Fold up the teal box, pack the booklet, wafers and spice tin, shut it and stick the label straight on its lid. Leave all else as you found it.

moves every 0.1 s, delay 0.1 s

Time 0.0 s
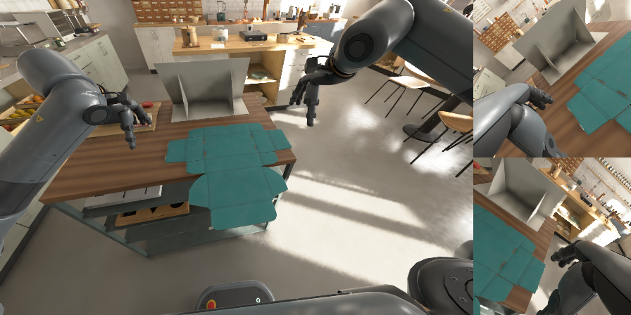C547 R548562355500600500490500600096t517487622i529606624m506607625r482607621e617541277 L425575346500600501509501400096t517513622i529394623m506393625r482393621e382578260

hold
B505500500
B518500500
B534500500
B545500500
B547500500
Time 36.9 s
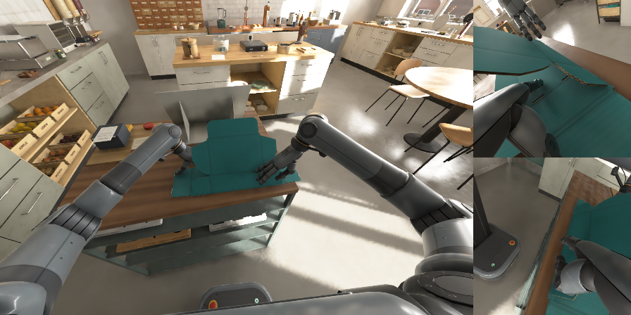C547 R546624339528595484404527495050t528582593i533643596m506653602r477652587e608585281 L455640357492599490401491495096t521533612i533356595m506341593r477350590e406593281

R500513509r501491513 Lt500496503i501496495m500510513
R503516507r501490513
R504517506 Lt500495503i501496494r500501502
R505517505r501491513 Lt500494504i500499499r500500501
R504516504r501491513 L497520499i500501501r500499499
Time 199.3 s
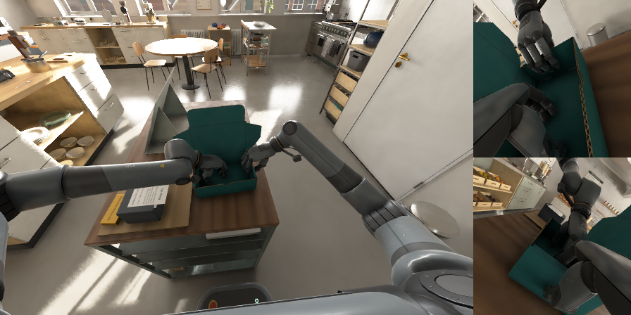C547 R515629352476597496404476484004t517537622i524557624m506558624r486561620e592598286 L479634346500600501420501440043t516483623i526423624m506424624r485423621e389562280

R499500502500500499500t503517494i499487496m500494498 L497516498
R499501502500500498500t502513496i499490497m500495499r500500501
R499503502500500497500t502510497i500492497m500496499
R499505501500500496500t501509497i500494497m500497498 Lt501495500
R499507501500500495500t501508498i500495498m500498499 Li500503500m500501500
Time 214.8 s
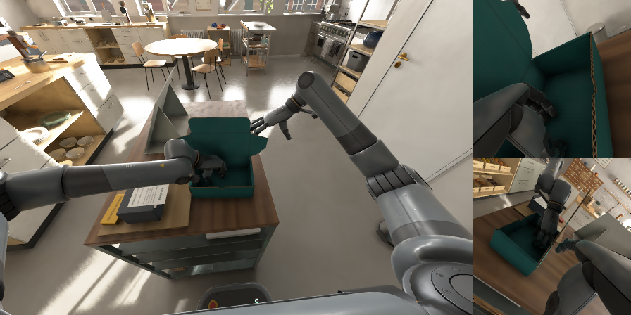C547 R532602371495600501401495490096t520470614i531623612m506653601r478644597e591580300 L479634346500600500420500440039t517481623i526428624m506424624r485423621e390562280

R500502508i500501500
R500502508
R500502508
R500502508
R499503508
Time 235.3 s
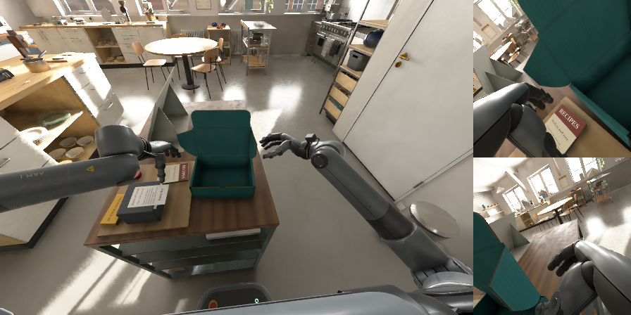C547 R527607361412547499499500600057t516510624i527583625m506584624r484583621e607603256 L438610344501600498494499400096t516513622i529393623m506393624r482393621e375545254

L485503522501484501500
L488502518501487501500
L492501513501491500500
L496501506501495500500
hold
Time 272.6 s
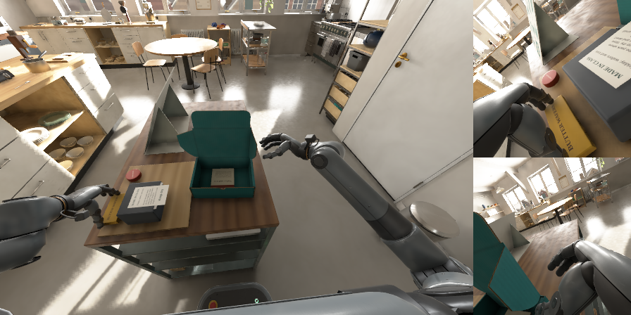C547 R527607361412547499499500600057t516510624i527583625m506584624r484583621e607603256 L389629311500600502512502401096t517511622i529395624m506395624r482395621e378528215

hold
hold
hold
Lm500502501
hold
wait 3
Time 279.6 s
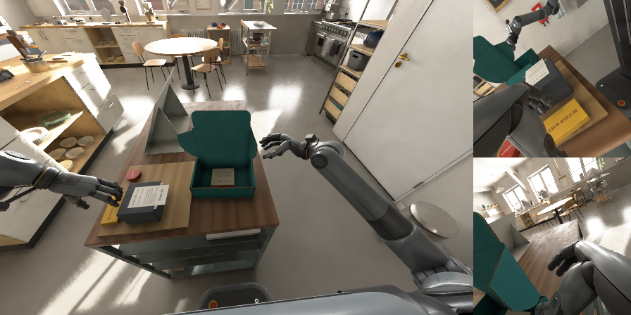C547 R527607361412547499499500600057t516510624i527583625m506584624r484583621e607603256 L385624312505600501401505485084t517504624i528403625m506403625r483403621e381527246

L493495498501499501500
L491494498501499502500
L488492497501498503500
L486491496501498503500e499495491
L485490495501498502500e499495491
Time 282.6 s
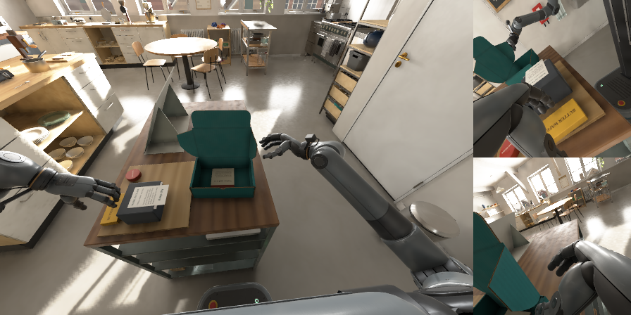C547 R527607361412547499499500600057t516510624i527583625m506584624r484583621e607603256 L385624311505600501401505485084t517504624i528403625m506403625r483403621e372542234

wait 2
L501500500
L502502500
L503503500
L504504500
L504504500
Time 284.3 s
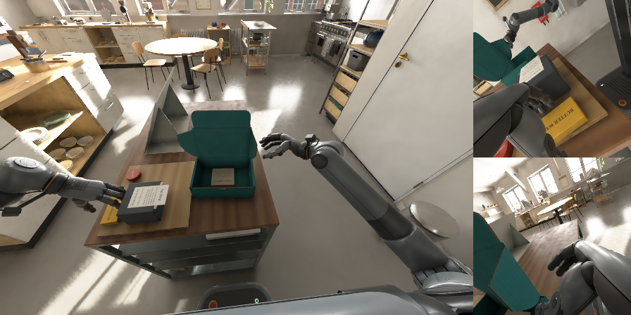C547 R527607361412547499499500600057t516510624i527583625m506584624r484583621e607603256 L389631312505600501401505485084t517504624i528403625m506403625r483403621e372545235

L500506500
L500505500
L500505500
L500504500
hold
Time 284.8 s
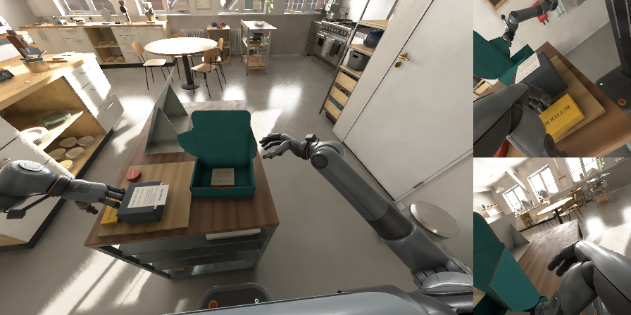C547 R527607361412547499499500600057t516510624i527583625m506584624r484583621e607603256 L389633312505600501401505485084t517504624i528403625m506403625r483403621e372547235

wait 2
Lt500495500i499506500m500505500r501506500
L501499500
Lt500495500i499505500m500505500r501506500
L501500500500500501500t500495500i499505500m500505500r501506500
L501500500t500495500i499505500m500505500r501506500
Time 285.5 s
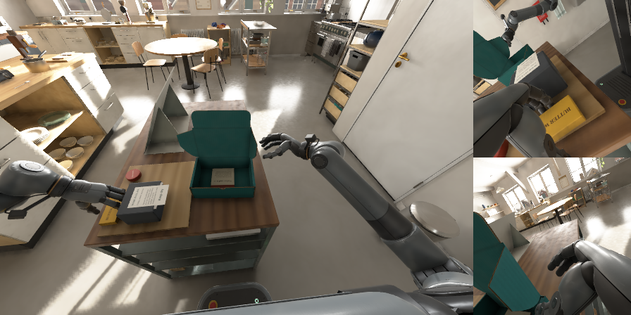C547 R527607361412547499499500600057t516510624i527583625m506584624r484583621e607603256 L389633312505600501401505485073t517498624i528409625m506409625r483409621e372547235

Lt500495500i499505500m500505500r501506500
L501500500t500496500i499505500m500505500r500505500
Lt500496500i499505500m500505500r500505500
L501500500t500496500i500505500m500505500r500505500
L501500500499500501500t500496500i500505500m500505500r500505500
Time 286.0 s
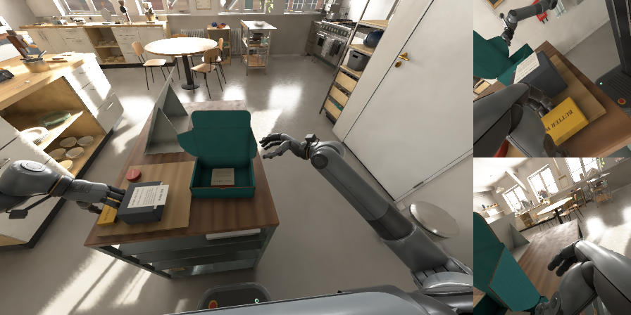C547 R527607361412547499499500600057t516510624i527583625m506584624r484583621e607603256 L389633312504600501401504485058t517491624i527417625m506417625r484418621e372546235

Lt500496500i500505500m500505500r500505500
L501500500t499496500i500505500m500505500r500505500
Lt499500500i500505500m500505500r500505500
Li500499500m500505500r500499500
Lm500505500
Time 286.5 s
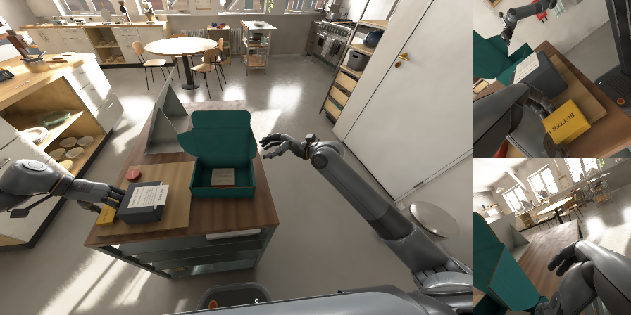C547 R527607361412547499499500600057t516510624i527583625m506584624r484583621e607603256 L390633312504600500401504485050t517490624i526423625m506424625r485424621e372547236

Lt500497500i500501500m500500499r500500501
Lt500493500i500505500m500501500r500501500
Lt501489499i499507499m500502499
Lt501488499m500504499r500502500
Lt501488499i499507499m500505499
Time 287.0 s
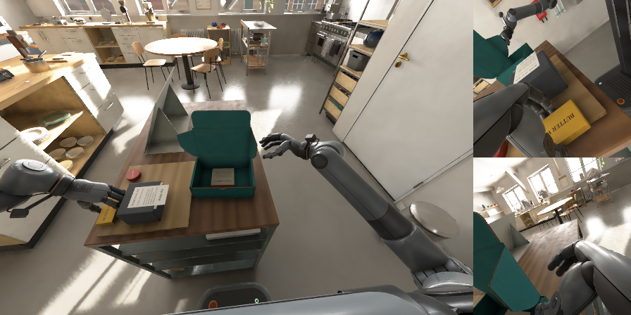C547 R527607361412547499499500600057t516510624i527583625m506584624r484583621e607603256 L390633312504600500401504485047t517487624i526424625m506424624r485424621e372546236

Lr500502500
hold
Lr500502499
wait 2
L499498500
L499495500
L499487500
L499480500
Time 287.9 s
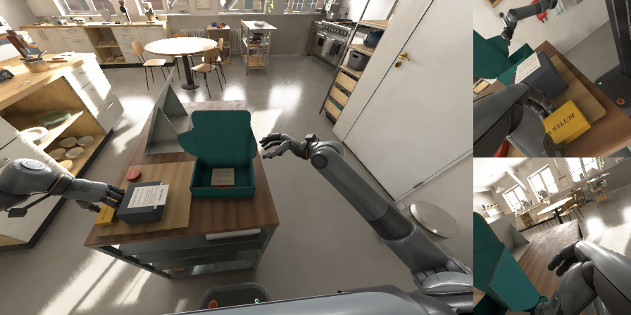C547 R527607361412547499499500600057t516510624i527583625m506584624r484583621e607603255 L389631312504600500401504485046t517488624i526425625m506425624r485425621e372545235

L498470500
L498462500
L500458501
L504460502
L515469504500501500500
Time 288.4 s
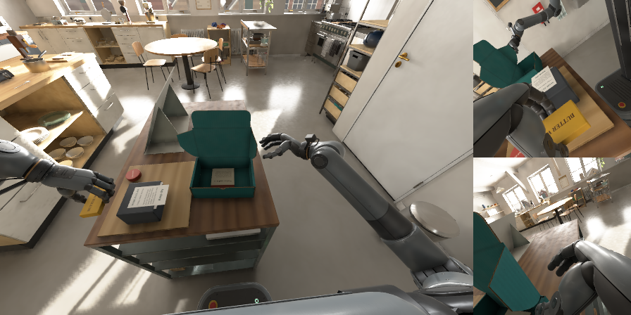C547 R527607361412547499499500600057t516510624i527583625m506584624r484583621e607603256 L390610312503600500401503485046t517488624i526425625m506425624r485425621e374536231

L527479507
L538490510500502500500
L546497513500502500500
L550500514500502500500
L550500514500502501500
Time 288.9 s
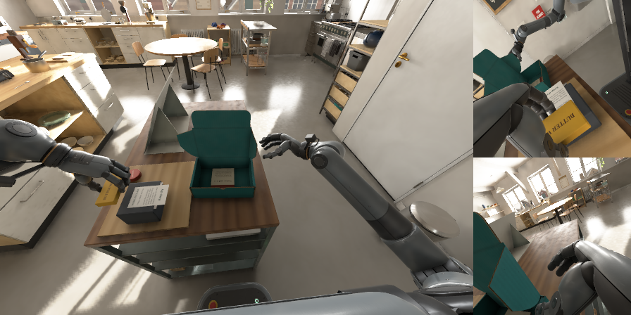C547 R527607361412547499499500600057t516510624i527583625m506584624r484583621e607603256 L412606318502600500401502489046t517488624i526425625m506425624r485425621e373539235

L549501513500502501500e499514522
L550500513500502500500
L550500513500502500500
L550500513500502500500
L549499514500502500500
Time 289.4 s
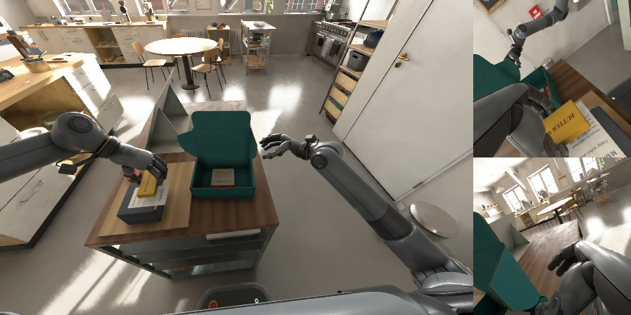C547 R527608361412547499499500600057t516510624i527583625m506584624r484583621e607603255 L436607324501600500400501492046t517488624i526425625m506425624r485425621e374548249

L549500514500502500500
L549500513501502500500
L548500513501502500500
L547502514501502500500
L546504515502501500500
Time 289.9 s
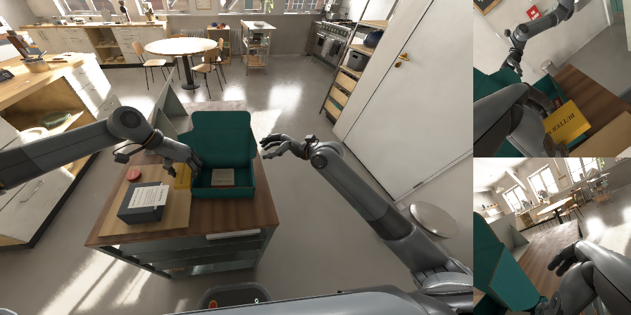C547 R527608361412547499499500600057t516510624i527583625m506584624r484583621e607603256 L462607332501600500400501496046t517488624i526425625m506425624r485425621e381556268

L545505515502501499500
L545505515502501498500
L544505515503501498500
L542506515
L535513513
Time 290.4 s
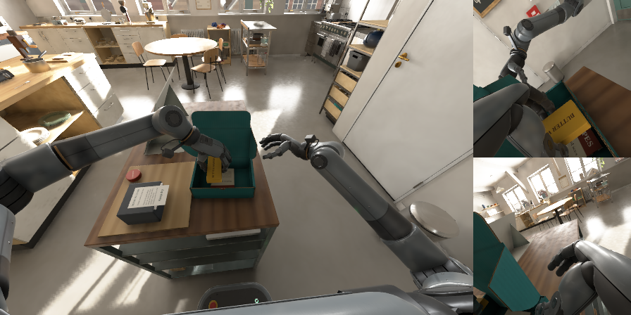C547 R527608361412547499499500600057t516510624i527583625m506584624r484583621e607603255 L486610340502600503400503497046t517488624i526425625m506425624r485425621e395561285

L525520511501500499500
L513528509500500499500
L504534506499500499500
L500533504
L499528502499500500500
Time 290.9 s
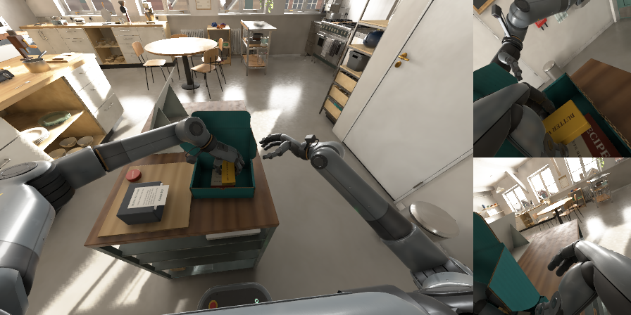C547 R527608361412547499499500600057t516510624i527583625m506584624r484583621e607603255 L493625344504600502400504498046t517488624i526425625m506425624r485425621e402569289

L499520501498500500500
L500514500
L500509500
L500506500
hold
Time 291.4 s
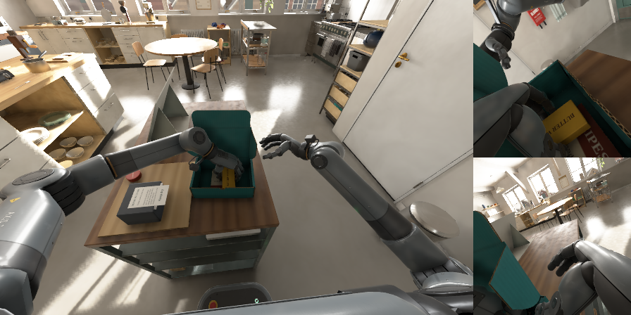C547 R527608361412547499499500600057t516510624i527583625m506584624r484583621e607603255 L493632345504600500400504497046t517488624i526425625m506425624r485425621e404573289

Lt499488499r500500501
hold
hold
L501500500r500502499
L502500501
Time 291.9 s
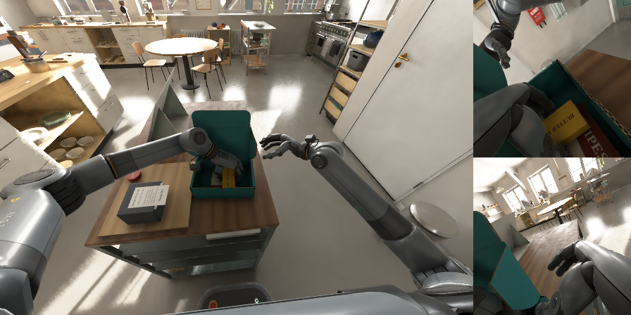C547 R527608361412547499499500600057t516510624i527583625m506584624r484583621e607603256 L494632345503600500400503497046t516488624i526425625m506425624r485424621e404573290

L505500501
L505500500
L504500499
Lt502488499r500501500
L500500500
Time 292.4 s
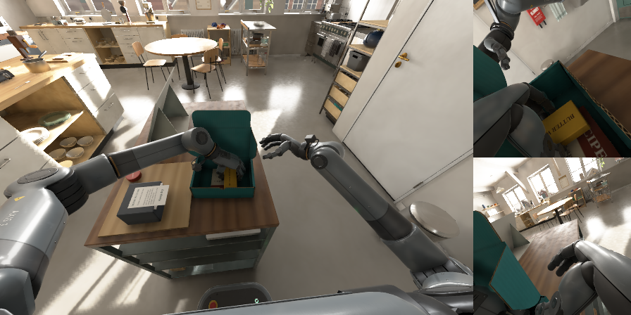C547 R527608361412547499499500600057t516510624i527583625m506584624r484583621e607603255 L495632345503600500400503498046t516488624i526425625m506425624r485425621e405573290

hold
Lt501491499i500504499m500503499r500501500
Lt500497500i500501500m500501500
Lt500501500i500499500m500499500r500499500
Lt500501500i500499500m500499500r500498500
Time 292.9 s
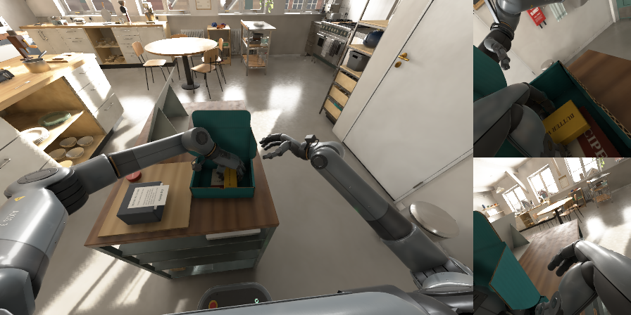C547 R527608361412547499499500600057t516510624i527583625m506584624r484583621e607603255 L495632345504600500400504498048t516489624i526424625m506424625r485424621e405573290

Lt500502500i500498500m500498500r500498500
Lt500502500i500498500m500498500r500497500
Lt500505500i501493500m500493500r499493500
Lt500511500i501488500m500488500r499488500
Lt501515499i501487500m500487500r499487500
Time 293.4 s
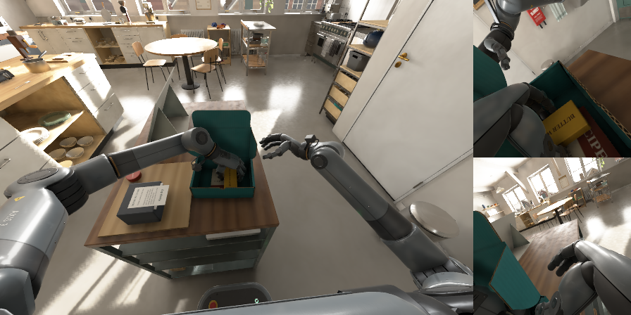C547 R527608361412547499499500600057t516510624i527583625m506584624r484583621e607603255 L495632345504600500400504498062t516495624i527416625m506416625r484416621e405573290

Lt501508500m500491500
Lt501501500
Lt500496500
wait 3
L500499500
L500498500
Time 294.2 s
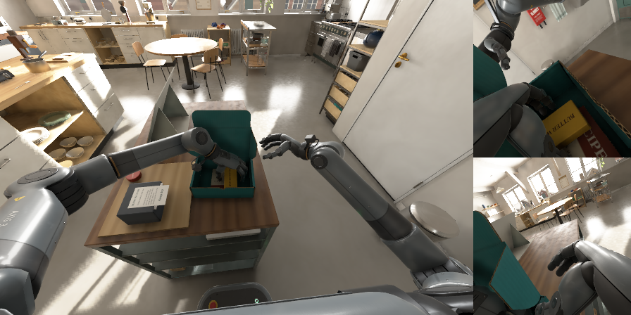C547 R527608361412547499499500600057t516510624i527583625m506584624r484583621e607603255 L495632345504600500400504498075t517499623i528408625m506407625r483407621e405573290

L500495500
L500490500
L500482499
L500475498
L500466496
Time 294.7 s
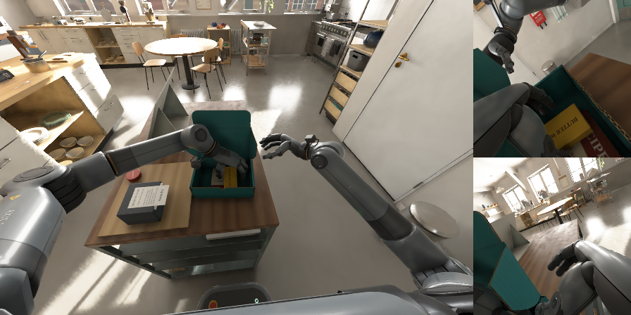C547 R527608361412547499499500600057t516510624i527583625m506584624r484583621e607603255 L495625345504600500400504498075t517499623i528408625m506407625r483407621e404570290

L498461494
L489465492499499500500
L478473491499497501500
L465483489499495501500
L456491488500494501500
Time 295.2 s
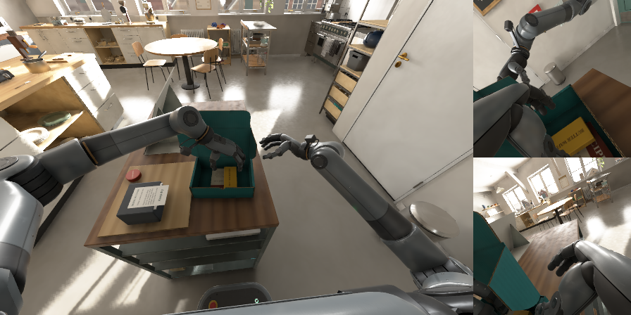C547 R527608361412547499499500600057t516510624i527583625m506584624r484583621e607603255 L486609340503600500400503493075t517499623i528408625m506407625r483407621e395561285

L451495487500494501500
L450496487499494501500
L451497490499493502500
L451498494499493502500
L451500500500493501500
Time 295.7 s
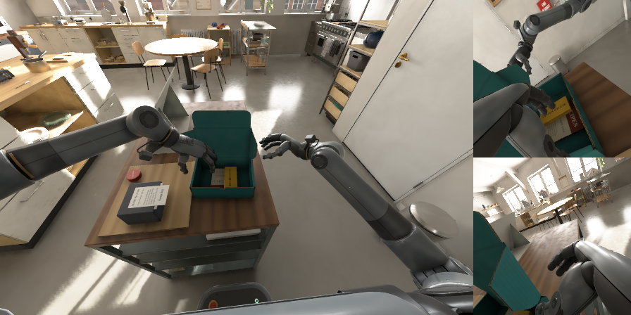C547 R527608361412547499499500600057t516510624i527583625m506584624r484583621e607603256 L463607335501600500402501482075t517499623i528408625m506407625r483407621e380555266

L451503505500493500500
L451504509500492500500
L450505511500492500500
L450505511500492500500
L451505511500492500500
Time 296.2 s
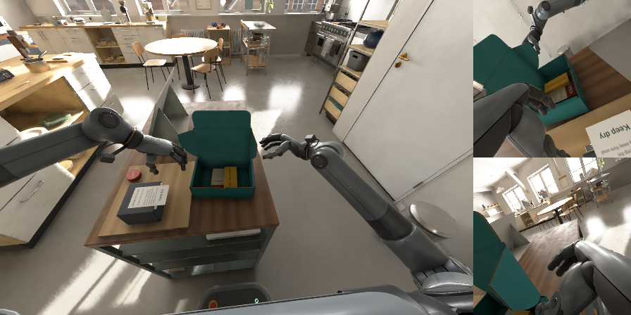C547 R527608361412547499499500600057t516510624i527583625m506584624r484583621e607603255 L436609339501600500405501469075t517499623i528408625m506407625r483407621e375552255

L451504511500492500500
L451504511500492500500
L451505511500492500500
L451504511500492500500
L452504510500492500500
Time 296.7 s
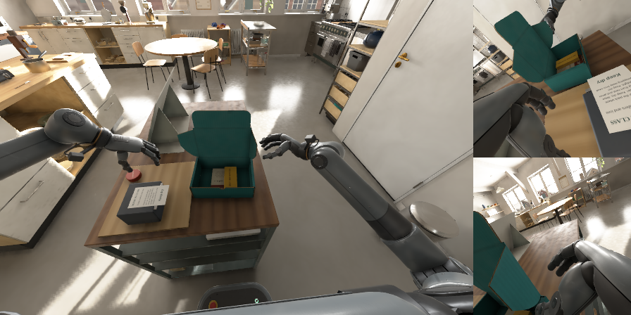C547 R527608361412547499499500600057t516510624i527583625m506584624r484583621e607603255 L410611345502600500411502455075t517499623i528408625m506407625r483407621e374553251

L456504509500493500500e500500502
L467503507500495501500
L478501505500497501500
L490501503501498501500
hold
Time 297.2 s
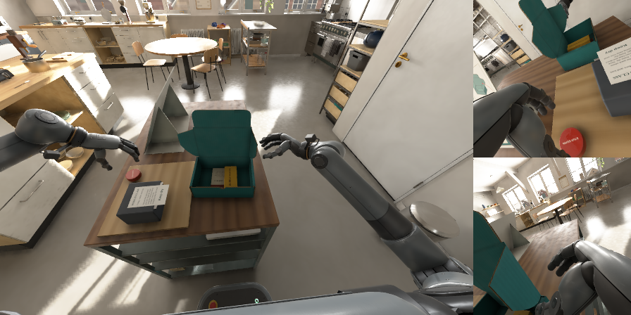C547 R527607361412547499499500600057t516510624i527583625m506584624r484583621e607603255 L391612349502600500416502446075t517499623i528408625m506407625r483407621e375553253

L501499500500500500500
L500499500
L500500500
L501502500t500497500i500503500m500503500r500503500
L501507500t500494501i500502500m500501500
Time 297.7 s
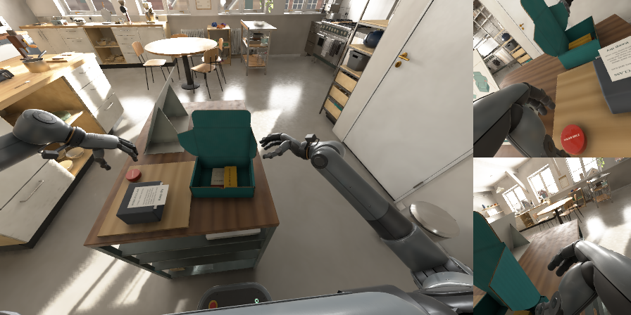C547 R527607361412547499499500600057t516510624i527583625m506584624r484583621e607603256 L391613349502600501416502446075t517499623i528408625m506407625r483407621e375553253

L501514500t500498500i500502500m500502500r500502500
L502523501
L502530501500501500500
L501530501
L501525501
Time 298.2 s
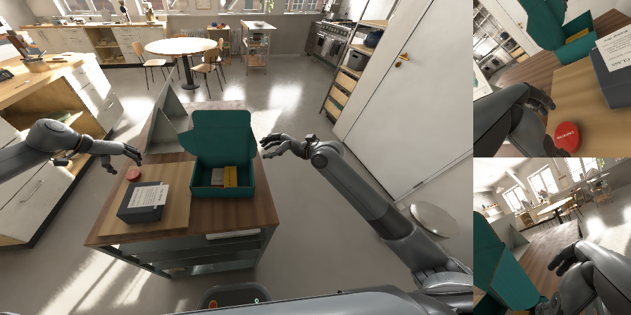C547 R527607361412547499499500600057t516510624i527583625m506584624r484583621e607603256 L392623349502600501415502447070t517497623i528410625m506410625r484410621e375559255

L501519500
L500514500
L500510500
L500507499
L500503499
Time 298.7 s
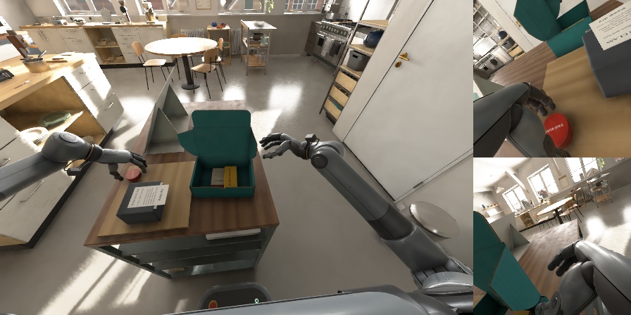C547 R527607361412547499499500600057t516510624i527583625m506584624r484583621e607603256 L392632350502600501415502447070t517497623i528410625m506410625r484410621e376562256

L500501500
hold
hold
Lt500496500i500503500m500503500r500503500
Lt500491500i499508500m500508500r501508500
Lt500487500i499512500m500512500r501512500
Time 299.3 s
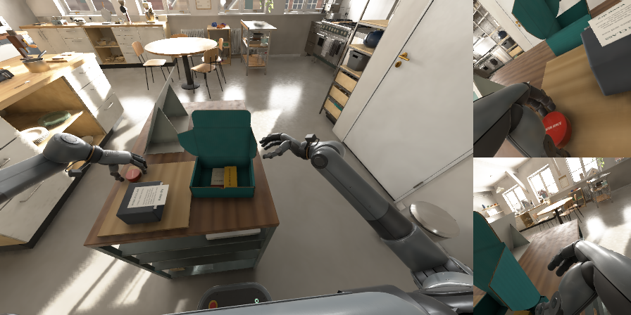C547 R527607361412547499499500600057t516510624i527583625m506584624r484583621e607603256 L392633349502600501415502447063t517493623i527413625m506413625r484413621e376562256

Lt500499500i500503500m500504500r501506500
Lt500495500i500502500m500501500r500505500
Lt501491499i500504499m500501499r500503500
Lt501485498i499507499m500504499r500503500
Lt501488499
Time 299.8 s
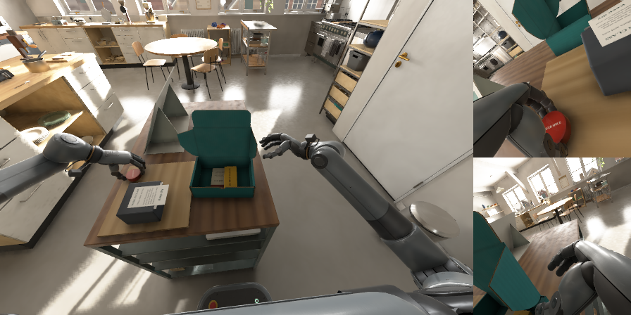C547 R527607361412547499499500600057t516510624i527583625m506584624r484583621e607603256 L392633349502600501415502447049t517484623i527419624m506419624r485423621e376562256

Lt500488499i499509500m500505500r500503500
hold
hold
Lm500505499
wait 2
L500498500
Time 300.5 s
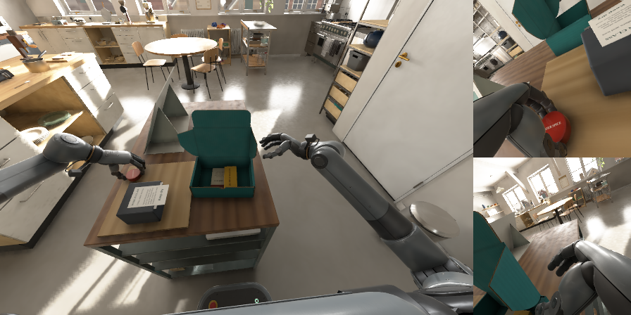C547 R527607361412547499499500600057t516510624i527583625m506584624r484583621e607603256 L392632349502600501415502447049t516485623i527420625m506419625r485425621e376562256

L501494500t502487498
L501486499
L502478499
L504468499
L506461498
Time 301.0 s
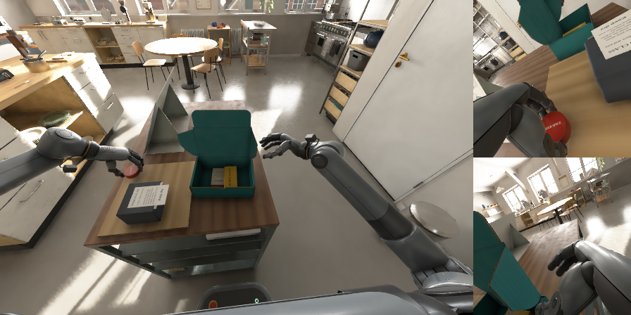C547 R527607361412547499499500600057t516510624i527583625m506584624r484583621e607603256 L393623349502600501415502447048t516485623i527420625m506419625r485425621e375558254

L510459497500501500500
L515464495
L526475493500502500500
L536486490499503500500
L543494488499504500500
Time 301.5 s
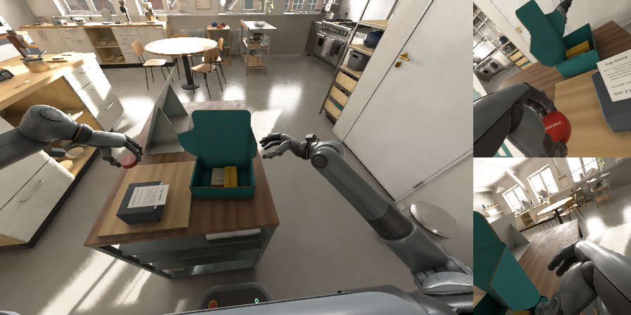C547 R527607361412547499499500600057t516510624i527583625m506584624r484583621e607603256 L404608346501600501414501449048t516485623i527420625m506419625r485425621e374550250

L547498486500505500500
L548499486500505500500
L548499486500505500500
L548499486499505500500
L548499487499505500500
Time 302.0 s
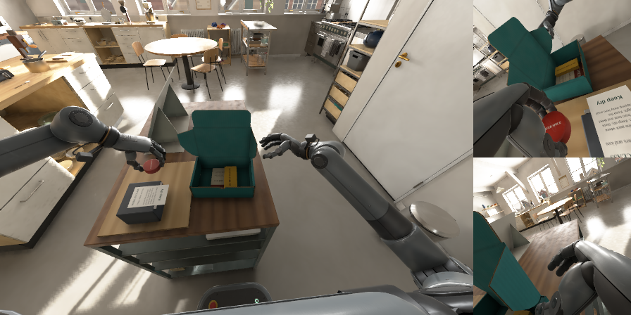C547 R527607361412547499499500600057t516510624i527583625m506584624r484583621e607603256 L430607338500600500410500457048t517485623i527420625m506419625r485425621e374548251

L549500489500504500500
L549501492500503500500
L549502497
L548502504500499500500
L549503508500498500500
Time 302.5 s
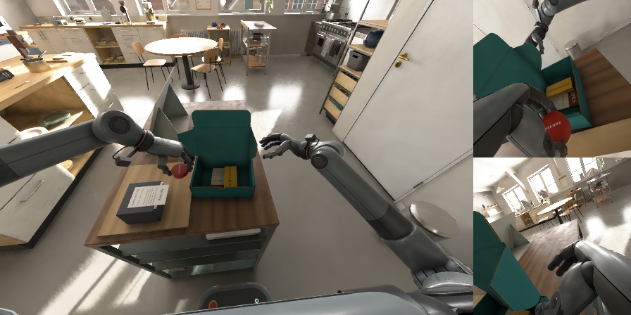C547 R527607361412547499499500600057t516510624i527583625m506584624r484583621e607603256 L456608336500600500408499461048t517485623i527420625m506419625r485425621e378552262

L548505509500497499500
L541511509501497499500e517505529
L531518509501496500500
L519527508501494499500
L510534507501494499500
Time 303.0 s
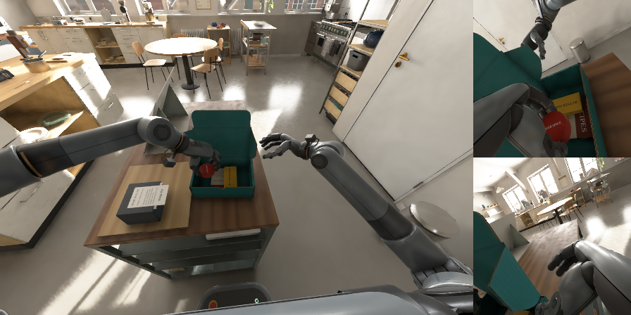C547 R527607361412547499499500600057t516510624i527583625m506584624r484583621e607603255 L476618341501600500412500453048t517485623i527420625m506419625r485425621e386556276

L503535506501494499500
L502530505501496499500
L501522502
L500516500500499500500
L499510500
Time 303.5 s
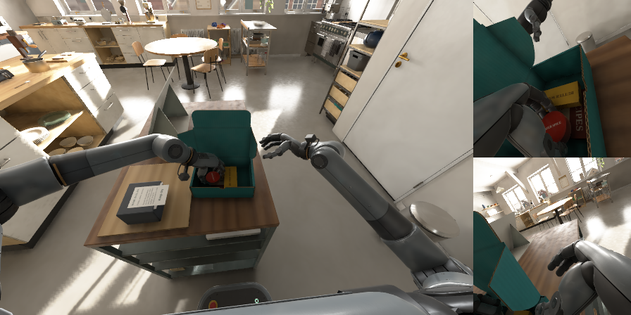C547 R527607361412547499499500600057t516510624i527583625m506584624r484583621e607603256 L477631342501600500414501449048t517485623i527420625m506419625r485425621e388562277

L500506500
L500502500
hold
hold
R500491500502500497500t500503500i500497500m500498500r500497500
